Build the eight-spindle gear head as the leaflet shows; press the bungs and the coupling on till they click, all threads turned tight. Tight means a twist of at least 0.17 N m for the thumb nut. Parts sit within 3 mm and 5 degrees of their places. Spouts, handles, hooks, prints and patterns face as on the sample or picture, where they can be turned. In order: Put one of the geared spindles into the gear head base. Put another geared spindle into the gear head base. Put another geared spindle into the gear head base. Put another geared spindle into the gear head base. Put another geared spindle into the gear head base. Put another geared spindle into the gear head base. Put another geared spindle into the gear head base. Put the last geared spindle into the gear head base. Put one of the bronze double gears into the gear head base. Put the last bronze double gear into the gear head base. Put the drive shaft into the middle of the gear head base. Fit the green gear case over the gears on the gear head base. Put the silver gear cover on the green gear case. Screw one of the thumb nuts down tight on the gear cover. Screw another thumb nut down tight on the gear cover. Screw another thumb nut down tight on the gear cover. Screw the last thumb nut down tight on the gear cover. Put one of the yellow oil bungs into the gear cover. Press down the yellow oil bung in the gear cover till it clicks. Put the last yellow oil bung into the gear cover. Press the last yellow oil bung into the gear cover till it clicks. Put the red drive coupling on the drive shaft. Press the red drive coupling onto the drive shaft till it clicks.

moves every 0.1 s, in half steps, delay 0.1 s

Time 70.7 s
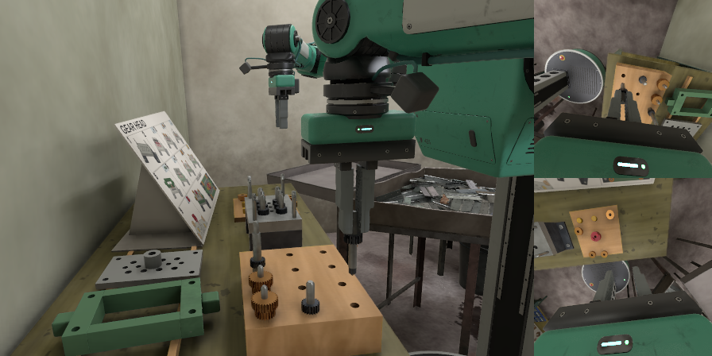C514 R509527491500600500483500599036e541480579 L523536350500600501401500488008e582483281

L479452587
L478470595
L477486598
L477496598e412482564
L475498600e416482568
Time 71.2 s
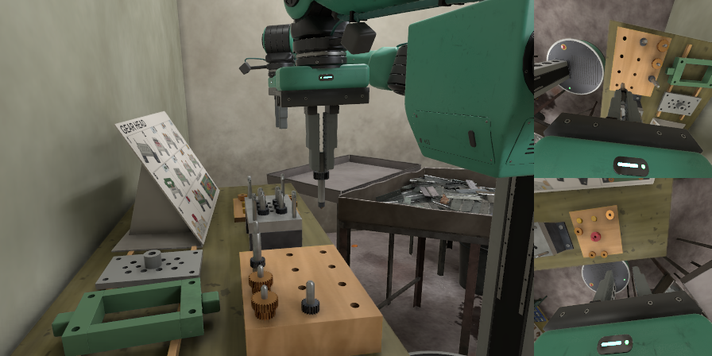C514 R509527492500600500483500599036e541480579 L516527378500600500401500488008e558476295

L475498600e419488573
L477498598e426494574
L476498596e431494579
L477498598e436490584
L477500598
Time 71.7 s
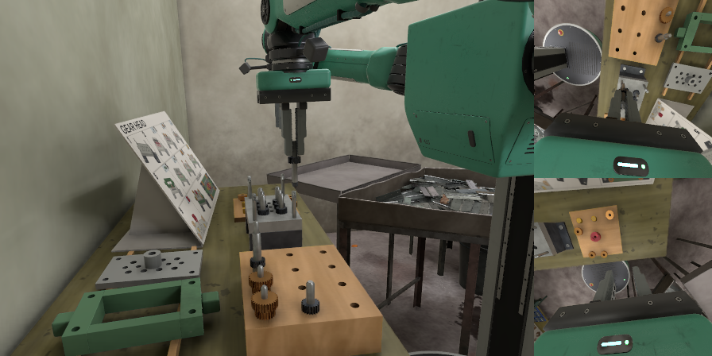C514 R509527492500600500483500599036e541480579 L509527403500600500401500488008e538473317

L478502593
L482514580
L486530561
L492544536
L497550515
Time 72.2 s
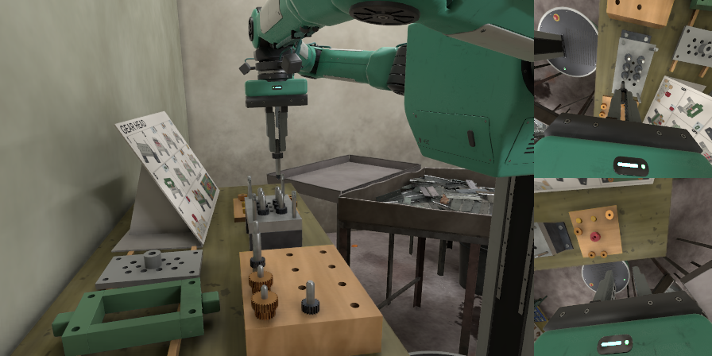C514 R509527492500600500483500599036e541480579 L503532425500600500401500488008e528476335

L500542502
L502524500
L504510497
hold
hold
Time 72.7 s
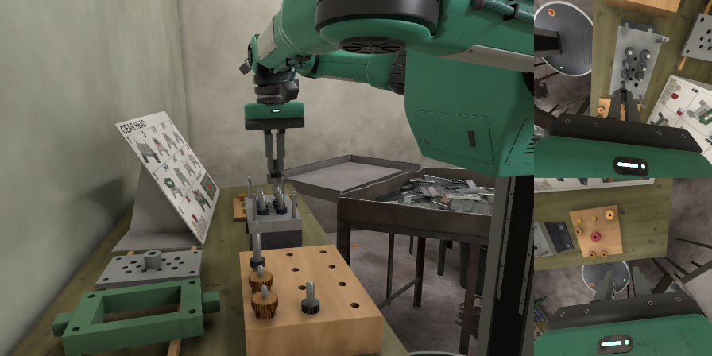C514 R509527492500600500483500599036e541480579 L503540426500600501401500488008e527480336

hold
hold
hold
hold
hold
hold
L504498497
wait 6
L502504498
L500510498
L502514498
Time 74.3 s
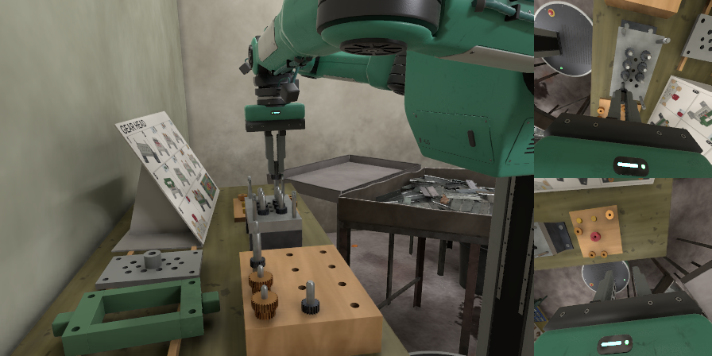C514 R509527492500600500483500599036e541480579 L503542426500600501401500488008e527480336

L502514500
L502510502
L502506502
L502502498
L499500496
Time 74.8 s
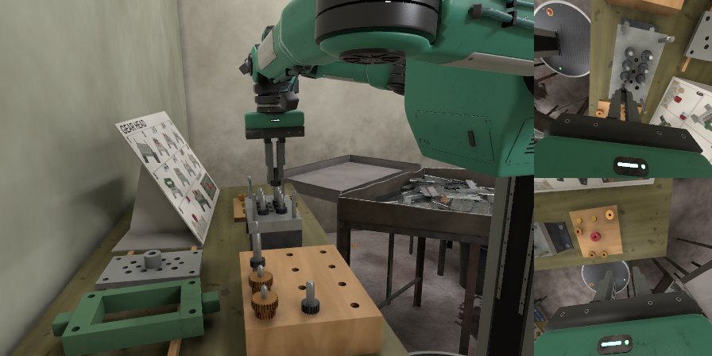C514 R509527492500600500483500599036e541480579 L503544426500600500401500488008e526482336

L501500496
L503502495
L506502497
hold
L504498501
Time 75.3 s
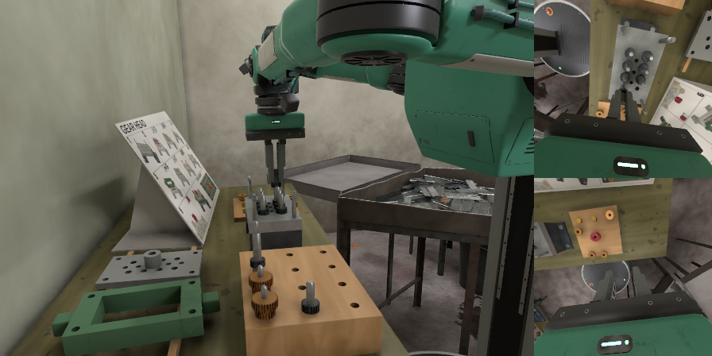C514 R509527492500600500483500599036e541480579 L503545426500600501401500488008e526482335

L502498502
L502498500
L502498498
hold
hold
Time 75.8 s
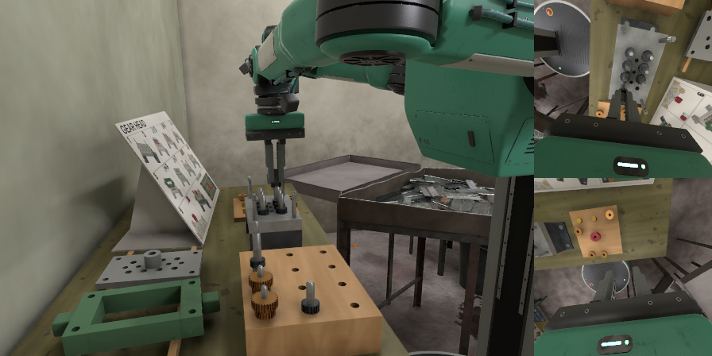C514 R509527492500600500483500599036e541480579 L503545426500600501401500488008e526482336

L502506498
L502516498
L502526498
L504530499
L502524500
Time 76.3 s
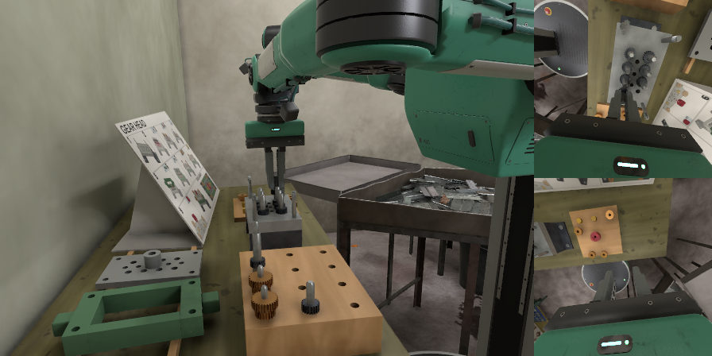C514 R509527492500600500483500599036e541480579 L503551426500600501401500488008e526485336

L502512500
L502504498
L504500497500500502514
hold
hold
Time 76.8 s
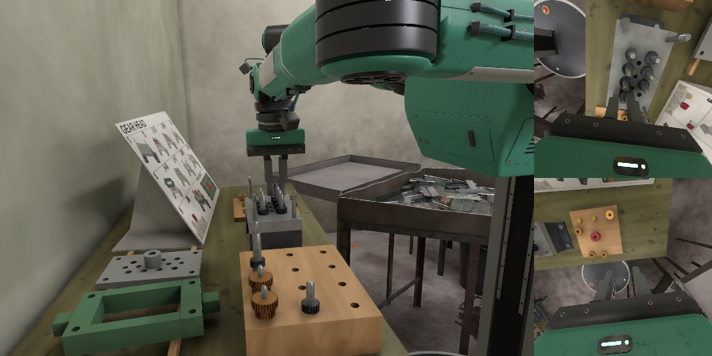C514 R509527492500600500483500599036e541480579 L503552426499600501401499488022e526486336

hold
L502496500
L502486500e500486502
L502474498
L503456493
L504448487
